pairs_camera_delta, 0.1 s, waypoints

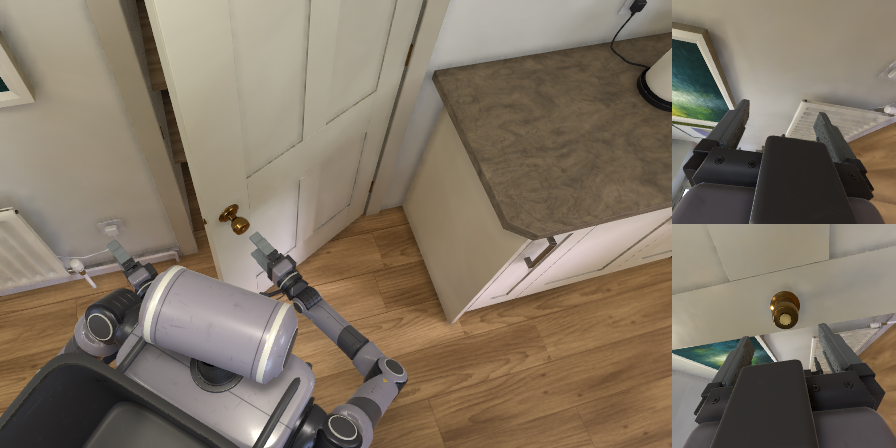R -217 61 1472, -68 -68 28, -10 46 88, 94. L -589 82 1461, -68 -68 28, -10 46 88, 94. Camera 2166, 9 -46 -88

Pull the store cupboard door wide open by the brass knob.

R: position x=-4 y=-4 z=+2 | L: position x=+1 y=+0 z=+0
